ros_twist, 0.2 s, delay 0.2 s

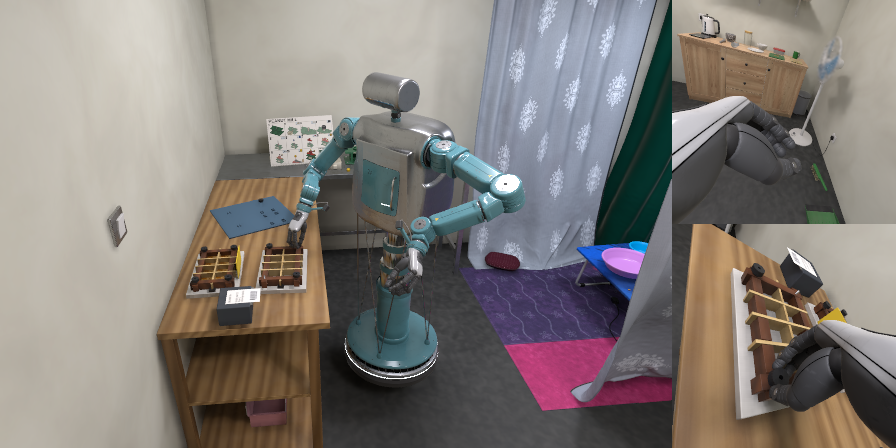R 403 -186 63, 0 1 -100, 98 21 0, 17, tips 11 32 123, 23 63 125, 6 64 124. L 505 423 222, 78 -25 -57, -31 -95 0, 13, tips 15 -33 124, 21 -61 125, 4 -61 125. Base. Camera 1347 1162 1020, -57 -67 -47, -76 65 -1

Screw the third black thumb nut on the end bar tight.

right_twist: {linear: {x: -0.006, y: 0.001, z: 0.001}, angular: {x: 0.01, y: -0.01, z: -0.71}}
right_gripper: {position: 0.001}
right_thumb: {thumb_x: 0.009, thumb_y: -0.003, thumb_z: -0.002}
right_index: {index_x: 0.000, index_y: 0.000, index_z: 0.000}
right_middle: {middle_x: 0.000, middle_y: 0.000, middle_z: 0.000}
left_twist: {linear: {x: 0.000, y: 0.000, z: 0.000}, angular: {x: 0.00, y: 0.00, z: 0.00}}
left_gripper: {position: 0.013}
left_thumb: {thumb_x: 0.000, thumb_y: 0.000, thumb_z: 0.000}
left_index: {index_x: 0.000, index_y: 0.000, index_z: 0.000}
left_middle: {middle_x: 0.000, middle_y: 0.000, middle_z: 0.000}
cmd_vel: {linear: {x: 0.000, y: 0.000}, angular: {z: 0.00}}
